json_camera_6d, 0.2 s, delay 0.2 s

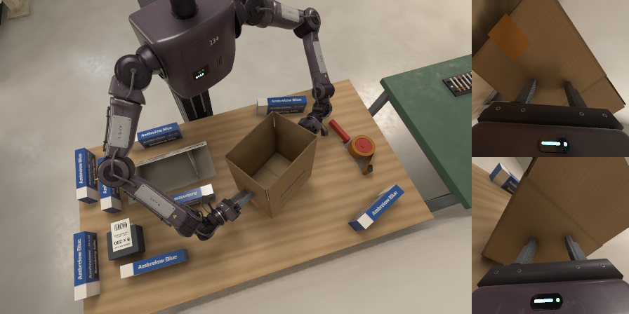R 44 142 914, 77 -56 29, 36 1 -93, 60. L 250 -54 989, -62 75 -22, 35 1 -94, 60. Base. Camera 1069, -3 -38 -92
{"right": {"position": [0.044, 0.142, 0.914], "rotation": [-0.525, -0.825, -0.209, 0.355, 0.010, -0.935], "gripper": 0.060}, "left": {"position": [0.250, -0.054, 0.989], "rotation": [0.703, 0.657, 0.273, 0.353, 0.011, -0.935], "gripper": 0.060}, "base": [0.000, 0.000, 0.000]}

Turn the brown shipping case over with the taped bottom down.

{"right": {"position": [0.052, 0.141, 0.936], "rotation": [-0.432, -0.805, -0.407, 0.498, 0.164, -0.852], "gripper": 0.060}, "left": {"position": [0.238, -0.044, 1.008], "rotation": [0.627, 0.613, 0.480, 0.488, 0.171, -0.856], "gripper": 0.060}, "base": [0.000, 0.000, 0.000]}
